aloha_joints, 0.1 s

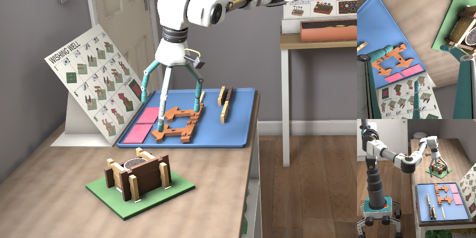R joints 85 47 -85 117 70 -94 39, 600 -200 918, 21 -12 -97, 86 50 13, 148, tips 0 -81 199, 70 40 199, -70 40 200. Torso joints 330. Base. Camera 315 948 1383, 20 -90 -38, -98 -18 -10
[1.478, 0.814, -1.485, 2.036, 1.222, -1.641, 0.686, 0.85, 0.000, -0.081, 0.199, 0.070, 0.040, 0.199, -0.070, 0.040, 0.200, 0.330, 0.000, 0.000, 0.000]

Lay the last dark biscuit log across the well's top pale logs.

[1.449, 1.000, -1.471, 2.099, 1.213, -1.566, 0.480, 0.85, 0.000, -0.081, 0.199, 0.070, 0.039, 0.199, -0.070, 0.041, 0.200, 0.330, 0.000, 0.000, 0.000]
